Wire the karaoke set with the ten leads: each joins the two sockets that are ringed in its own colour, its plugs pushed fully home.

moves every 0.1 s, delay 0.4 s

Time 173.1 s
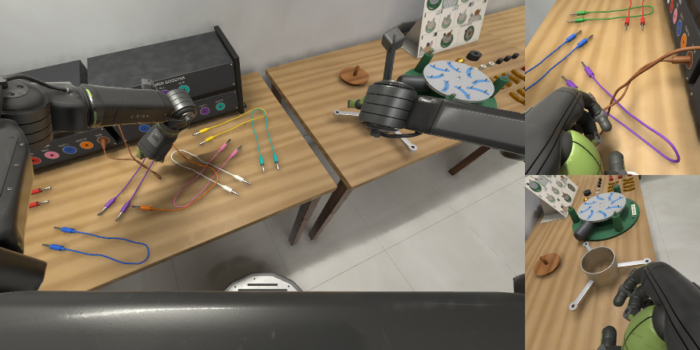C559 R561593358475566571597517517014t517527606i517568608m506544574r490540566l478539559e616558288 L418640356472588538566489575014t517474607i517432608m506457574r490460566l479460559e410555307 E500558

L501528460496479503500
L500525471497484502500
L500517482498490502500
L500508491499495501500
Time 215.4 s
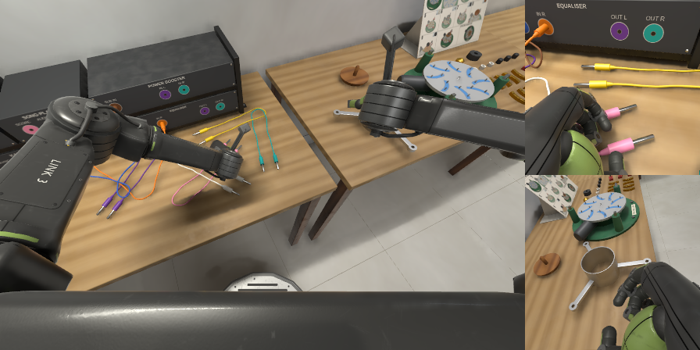C559 R561593358475566571597518517014t517527606i517568608m506544574r490540566l478539559e616558288 L474659369530585544583500444015t517474607i517432608m506456575r490460566l479461560e428569311 E500558

Le501504499
hold
hold
hold
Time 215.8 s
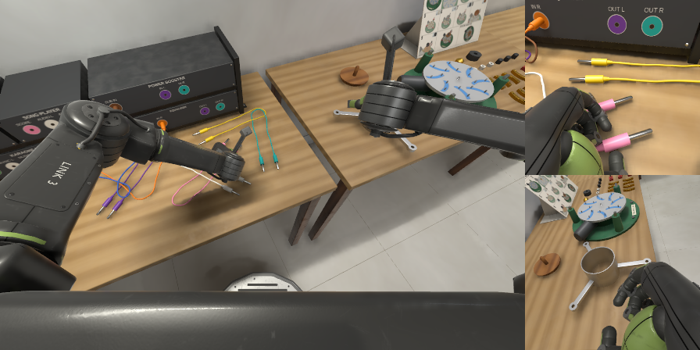C559 R561593358475566571597518517014t517527606i517568608m506544574r490540566l478539559e616558289 L475662370530585544583500444014t517474606i517433607m506456575r490460566l479461560e430571312 E500558

Lt500495501i500504501
hold
hold
Li501505500
Lt499498500
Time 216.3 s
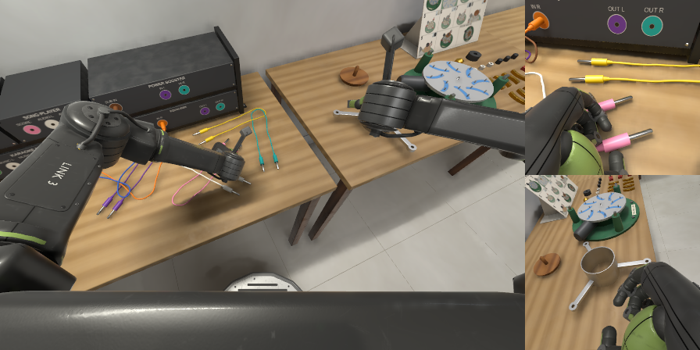C559 R561593359475566571597518517014t517527606i517568608m506544574r490540566l478539559e616558289 L475662370530585544583500444014t517474606i517433607m506456575r490460566l479461560e430571312 E500558

Li500505500
Lt499503500i500505500
hold
Li500504500
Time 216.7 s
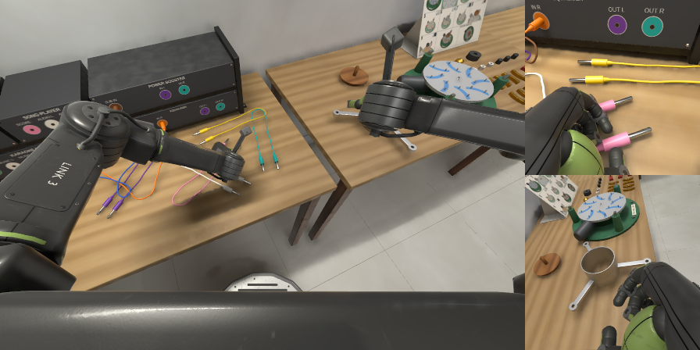C559 R561593359475566571597518517014t517527606i517568608m506544574r490540566l478539559e616558289 L475662370530585544583500444009t518470607i518435608m506457575r490460566l479461560e430571312 E500558

Li500504501
Li500504501
Li500504501
Li500504500
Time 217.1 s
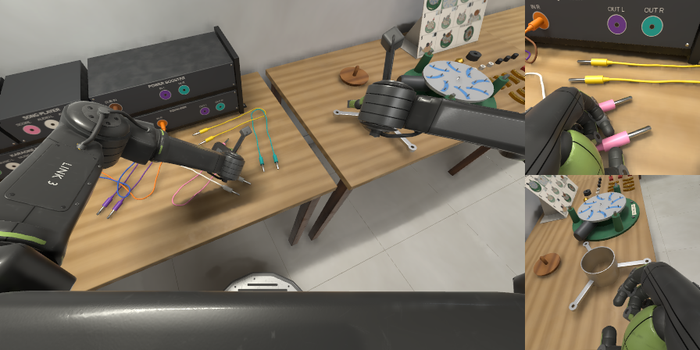C559 R561593359475566571597518517014t517527606i517568608m506544574r490540566l478539559e616558289 L475662370530585544583500444006t518470606i518441607m506457575r490460566l479461560e430571312 E500558

Lt499499500i500501500
Lt500496499i501503498m500500498r500499498l500500498
Lm500500497r500500497l501500497
Lt500496499
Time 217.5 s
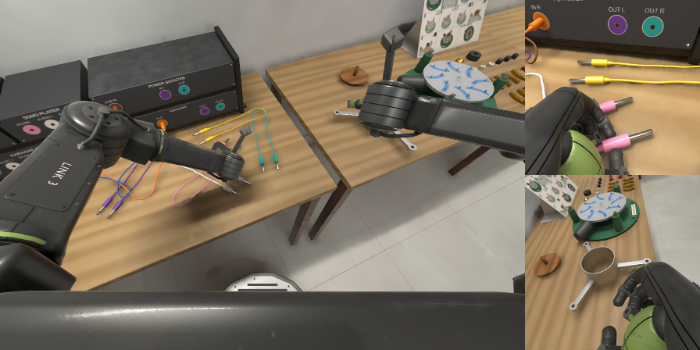C559 R561593358475566571597518517014t517527606i517568608m506544574r490540566l478539559e616558289 L474662370530585544583500444006t518471606i519445608m506457574r490460566l479461560e430571312 E500558

L500503497500500500500t499497499i500504499m500500497r500500497l501499497
Lm500500497r500500497
hold
Lm500500497r500500497l500500498
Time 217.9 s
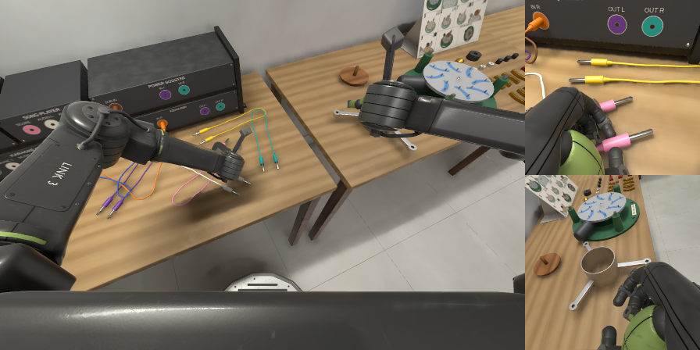C559 R561593358475566571597518517014t517527606i517568608m506544574r490540566l478539559e616558289 L474662370530585544583500444003t519469606i519445607m506457573r490459565l479461558e430571312 E500558

L500503497t500495498i502507497m500500497
L500501498t501485492i504516490r500499498l500499499
L499497498t503475484i506524481m500499498l500499499
L499489499t503471479i506528474m500499498r500499499l500499499
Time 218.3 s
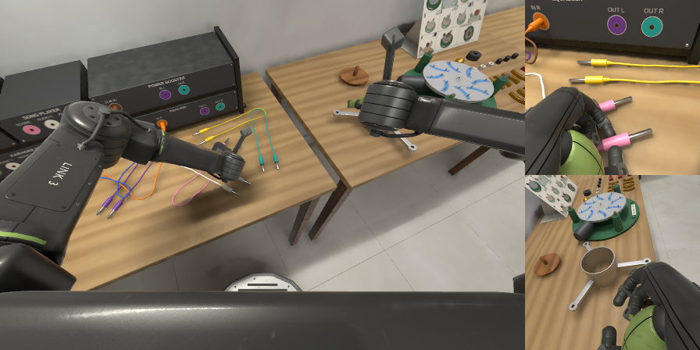C559 R561593358475566571597518517014t517527606i517568608m506544574r490540566l478539559e616558289 L475662370529585544583501444002t518468606i519445608m506456569r490460561l479460555e431571312 E500558

L498479499502500499500t503472480i507528475m500499498r499499498l500499498
L497465498504501498500t502475483i506526479m500500497r500499497
L496453496505501497500t501480487i505523483m500500497l500499498
L496443495507501495500t500484490i504520487r500499498l500499498
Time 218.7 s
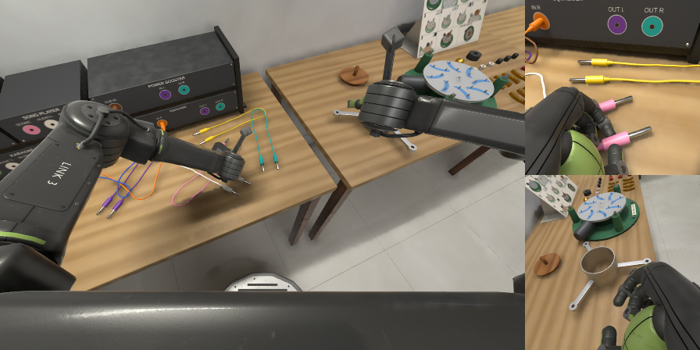C559 R561593358475566571597518517014t517527606i517568608m506544574r490540566l478539559e616558288 L475661370530585544583500444001t519466606i519445608m506456566r490459559l479459553e430571312 E500558

L495438495508501494500t501482489i505522485m500499498
L495436495508501494500t502479486i506524482m500499499r499499499e474464493
L495436494508502494500t502476483i506526478m500499500e477466490
L495436494509502494500t503473480i507528475l500501501e476468487
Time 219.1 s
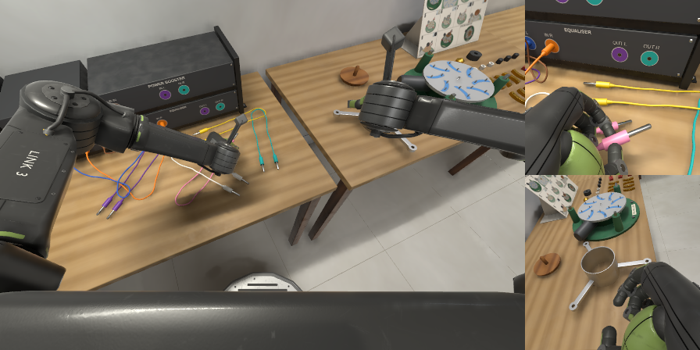C559 R561593358475566571597518517014t517527606i517568608m506544574r490540566l478539559e616558288 L474644369533581549582501443000t519466606i519445608m506455563r490458556l478458551e424562312 E500558

L496436494509501494500t503471477i508530472m500500501e476470485
L496436494508501494500e477471483
L495436494508502493500e477473480
L495436495508502493500e479475479
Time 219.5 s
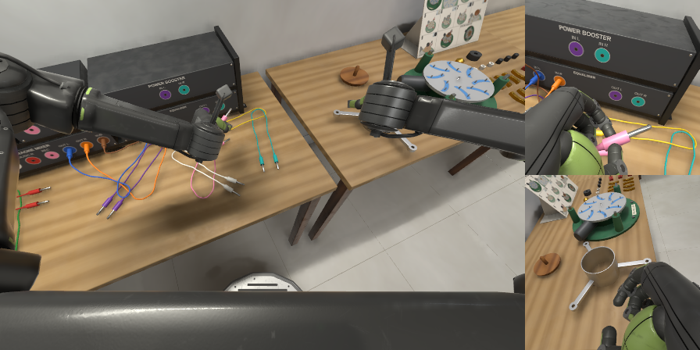C559 R561593358475566571597518517014t517527606i517568608m506544574r490540566l478539559e616558288 L472616367541571557581501441001t519466606i519445608m506454562r490457555l478457550e412547308 E500558

L495437494508501494500e482477479
L496436494508501494500e484479479
L496436494508501494500e484480478
L495436494508502494500e487482478
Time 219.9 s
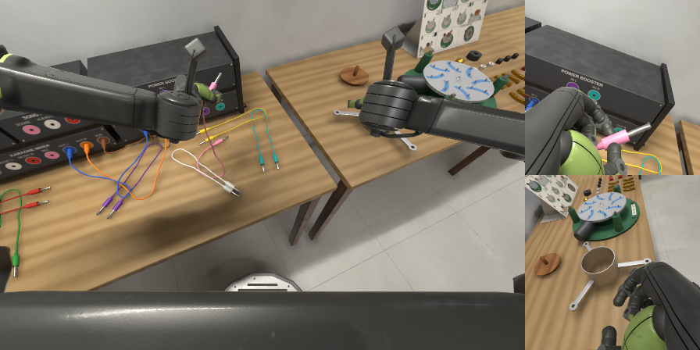C559 R561593358475566571597518517014t517527606i517568608m506544574r490540566l478539559e616558288 L470588365549559565580500440000t519465606i519444608m506455562r490457555l478458551e402534301 E500558

L495436494508502494500e487484478
L496436494508501493500e490485480
L496436494508501493500e492486481
L495438494508502494500e492488481
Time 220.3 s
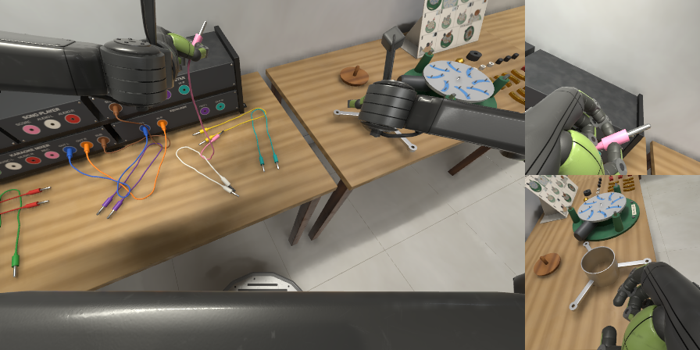C559 R561593358475566571597518517014t517527606i517568608m506544574r490540566l478539559e616558289 L469559363554546570579500439000t519464606i518444608m506455562r490457555l478458551e394524291 E500558

L494442493506503496500
L493455489502506499500
L491469486499509503500
L487484484495512507500
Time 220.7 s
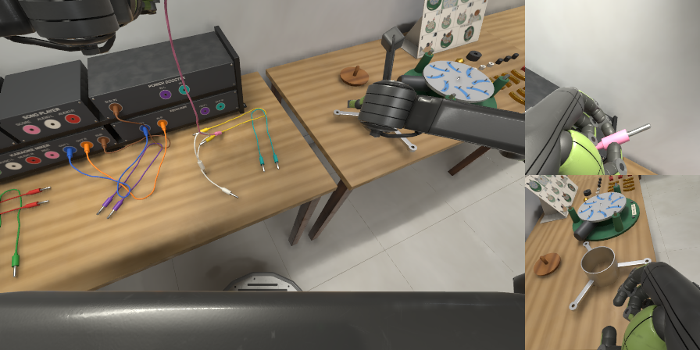C559 R561593358475566571597517517014t517527606i517568608m506544574r490540566l478539559e616558289 L467531361560532574578500437000t519464606i518444608m506455562r490457555l478458551e390517282 E500558

L486494482491514510500
L485500481490514512500t503474480i508530473
L484504482491512511500t502478484i507528477m500500499r500499499l500499499
L478515485492506509500t501481487i506525481m500499498r500499498l500499498
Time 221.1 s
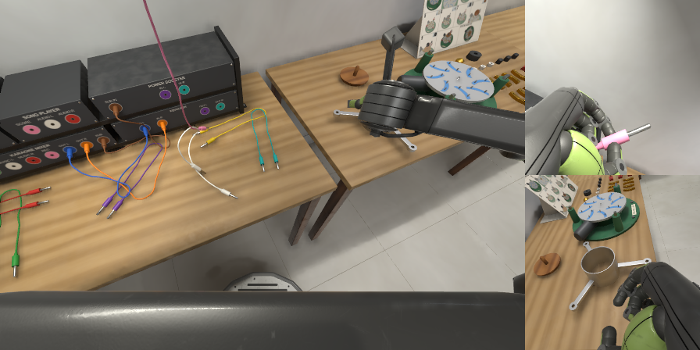C559 R561593359475566571597518517014t517527606i517568608m506544574r490540566l478539559e616558289 L464514357567532567570502429000t519464606i518444608m506455562r490457555l478458551e385515273 E500558

L471526488493499507500t501485491i505522486
L465538491494492505500t500488493i504519488m500500499r500499499l501500500e486521482
L460545493495487504500m500501501r500500501e487523481
L458546494495485503500
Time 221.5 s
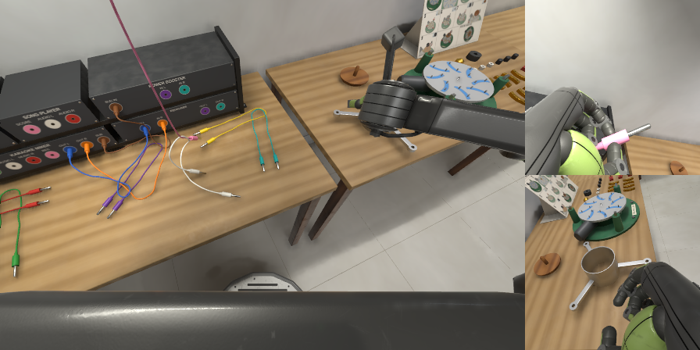C559 R561593359475566571597517517014t517527606i517568608m506544574r490540566l478539559e616558289 L457516349571551549556500417000t519465606i519444608m506455562r490457555l477458550e379518264 E500558

L458547494495485502500t502483489i505521485
L459547495495485502500t502480487i505523482m500500501r500500501l500501501
L459547495494485502500t501483490i504520486
L459547495494484502500t501483489i505520485
